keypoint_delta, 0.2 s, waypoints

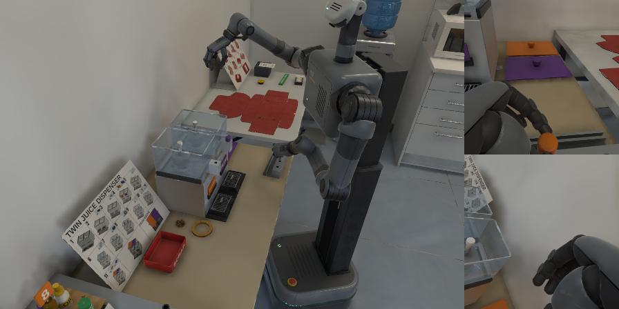R -71 614 1536, -8 100 -3, -94 -8 -34, 31, tips 16 23 123, 26 70 125, 6 71 124, -13 40 66. L 253 1005 1397, 16 78 60, 98 -7 -17, 7, tips 15 -30 123, 25 -61 124, 6 -44 63, -13 -42 57. Base. Camera 1115, 0 59 81, 100 -1 0

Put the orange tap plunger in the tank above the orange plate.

R500500500504501502495500498t500500500i500499500r500500500 L490487498490500502503499498t506477492i498521491m500500500r500500500 B500500500
